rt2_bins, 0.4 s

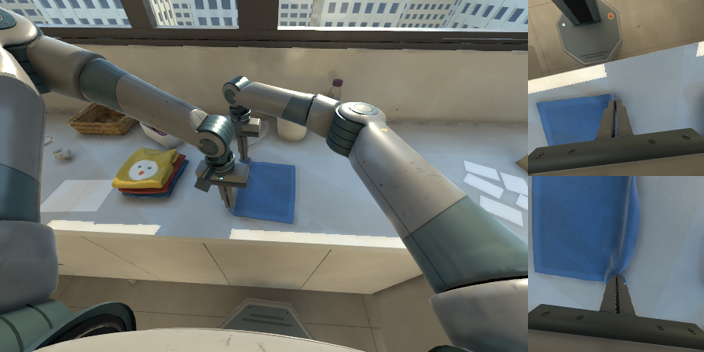R 660 142 45, 0 1 -100, 2 100 1, 3. L 437 148 43, 0 1 -100, 2 100 1, 5. Base. Head 6 48. Camera 135 10 522, 67 7 -74, 10 -99 0

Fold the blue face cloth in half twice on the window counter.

0 127 109 150 134 128 128 247 128 111 148 134 129 128 246 128 128 128 128 128
